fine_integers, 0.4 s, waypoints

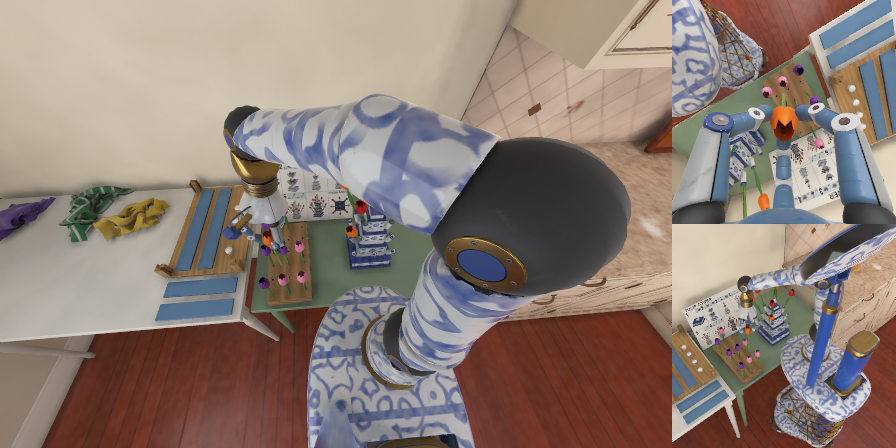R 290 279 422, -10 12 -99, 84 54 -2, 28, tips 0 -23 146, 19 11 146, -19 10 146. Base. Camera 11 146 866, 57 -4 -82, -7 -100 0
29019,27891,42190,-14421,-26197,-859,2840,0,-2287,14587,1948,1148,14574,-1855,1009,14576,0,0,0

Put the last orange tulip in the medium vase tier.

24309,15052,47637,-13810,-26685,-1659,1371,0,-1491,14286,967,558,14092,-947,532,14177,-10,2,0
